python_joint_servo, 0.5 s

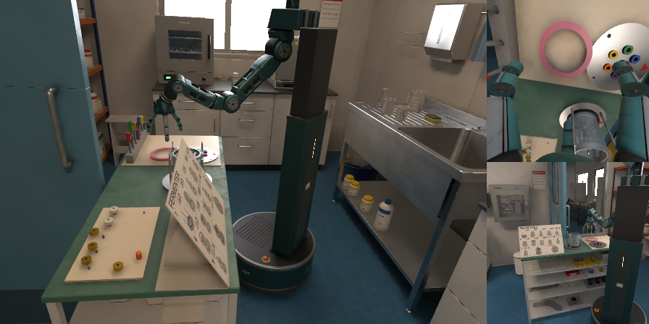R joints -62 40 79 -24 -86 -147, 374 463 149, 0 0 -100, -92 -40 0, 148, tips 0 -85 153, 73 42 153, -74 42 153. Torso joints 688. Base. Camera -710 1354 655, 52 -74 -43, -80 -60 5
arm.servo_j([-1.086, 0.697, 1.382, -0.414, -1.507, -2.561])
arm.gripper.move(0.148)
arm.move_thumb(0.000, -0.085, 0.153)
arm.move_index(0.073, 0.042, 0.153)
arm.move_middle(-0.074, 0.042, 0.153)
torso.move(0.688)
base.move(0.000, 0.000, 0.000)

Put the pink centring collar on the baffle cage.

arm.servo_j([-1.057, 0.676, 1.349, -0.389, -1.442, -2.581])
arm.move_middle(-0.073, 0.042, 0.153)
